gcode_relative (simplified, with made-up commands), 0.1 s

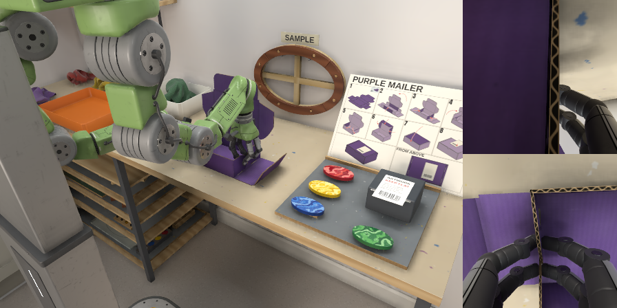R 520 -100 39, 1 0 -100, 2 100 0, 0, tips 19 -6 146, 18 8 140, -18 7 139, -18 -7 139. L 545 117 49, 80 -2 -60, 0 100 -3, 25, tips 18 12 147, 18 -29 147, -18 -18 147, -18 19 147. Base. Camera -288 -741 682, 65 56 -51, 62 -78 -7

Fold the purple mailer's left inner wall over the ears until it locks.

T2 G91 G1 X0.0 Y0.0 Z0.0 A0.0 B0.0 C0.0 S7.0
T2 M100 (thumb) 0.0 -5.0 -2.4
T2 M100 (index) 0.0 8.3 -3.0
T2 M100 (middle) 0.0 7.4 -3.6
T2 M100 (ring) 0.0 -7.0 -3.6
